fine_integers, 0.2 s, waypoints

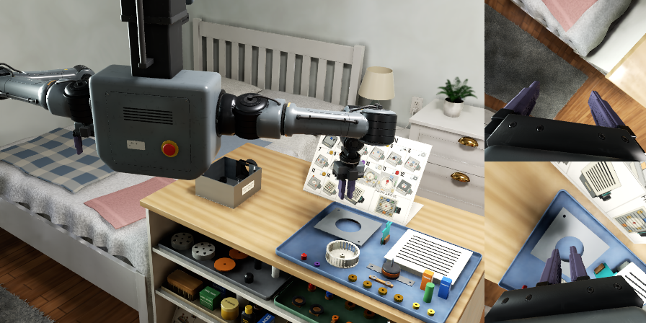R 339 -531 120, 1 0 -100, 40 -92 0, 20. L 331 401 181, 1 0 -100, 0 -100 0, 94. Base. Camera -1273 -488 1004, 88 18 -44, 20 -98 2
33872,-53119,11990,-30754,-6368,-92,1997,33104,40092,18149,31414,-48,113,9400,0,0,0

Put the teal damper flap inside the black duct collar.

32325,-55809,11690,-31250,-3947,-102,1997,33126,40084,18128,31418,-50,109,9400,6,-2,0
